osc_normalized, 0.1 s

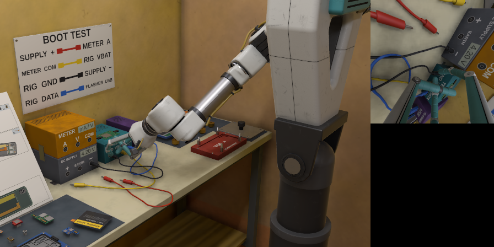R 681 -135 29, 73 -1 -69, 69 -3 73, 50, tips 0 53 154, 14 17 197, -9 15 196. Base. Camera -296 766 646, 57 -74 -36, -79 -62 1

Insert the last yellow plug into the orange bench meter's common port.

[0.000, 0.000, 0.000, 0.000, 0.000, 0.000, 0.50, 0.000, 0.000, 0.000, -0.011, -0.017, 0.004, 0.003, -0.015, 0.003, 0.000, 0.000, 0.000]
